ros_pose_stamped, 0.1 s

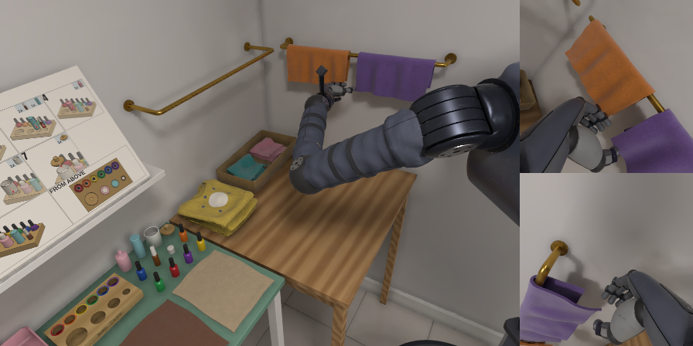R 532 -60 335, 84 54 -1, 52 -82 -26, 35, tips 15 22 124, 21 72 125, 4 71 125, -13 71 122, -28 74 109. L 700 158 355, 28 -95 -12, -94 -30 13, 34, tips 15 -22 124, 21 -71 125, 4 -71 125, -12 -72 122, -28 -74 109. Base. Camera -428 602 858, 81 -8 -58, -16 -98 -8
right_pose: {position: {x: 0.5317, y: -0.0605, z: 0.3347}, orientation: {x: -0.704, y: -0.108, z: -0.642, w: 0.283}}
right_gripper: {position: 0.0346}
right_thumb: {thumb_x: 0.0150, thumb_y: 0.0219, thumb_z: 0.1244}
right_index: {index_x: 0.0208, index_y: 0.0717, index_z: 0.1255}
right_middle: {middle_x: 0.0037, middle_y: 0.0712, middle_z: 0.1253}
right_ring: {ring_x: -0.0129, ring_y: 0.0713, ring_z: 0.1218}
right_little: {little_x: -0.0279, little_y: 0.0738, little_z: 0.1089}
left_pose: {position: {x: 0.7002, y: 0.1579, z: 0.3552}, orientation: {x: 0.629, y: -0.406, z: 0.504, w: 0.431}}
left_gripper: {position: 0.0337}
left_thumb: {thumb_x: 0.0150, thumb_y: -0.0223, thumb_z: 0.1241}
left_index: {index_x: 0.0208, index_y: -0.0710, index_z: 0.1252}
left_middle: {middle_x: 0.0037, middle_y: -0.0709, middle_z: 0.1250}
left_ring: {ring_x: -0.0124, ring_y: -0.0718, ring_z: 0.1219}
left_little: {little_x: -0.0280, little_y: -0.0737, little_z: 0.1089}
base: {forward: 0.0000, left: 0.0000, turn_left: 0.000}

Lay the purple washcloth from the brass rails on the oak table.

right_pose: {position: {x: 0.5330, y: -0.0615, z: 0.3426}, orientation: {x: -0.704, y: -0.109, z: -0.646, w: 0.274}}
right_thumb: {thumb_x: 0.0151, thumb_y: 0.0217, thumb_z: 0.1244}
right_index: {index_x: 0.0207, index_y: 0.0718, index_z: 0.1255}
right_middle: {middle_x: 0.0038, middle_y: 0.0718, middle_z: 0.1248}
left_pose: {position: {x: 0.7020, y: 0.1572, z: 0.3559}, orientation: {x: 0.629, y: -0.406, z: 0.504, w: 0.430}}
left_thumb: {thumb_x: 0.0152, thumb_y: -0.0222, thumb_z: 0.1241}
left_little: {little_x: -0.0280, little_y: -0.0739, little_z: 0.1089}
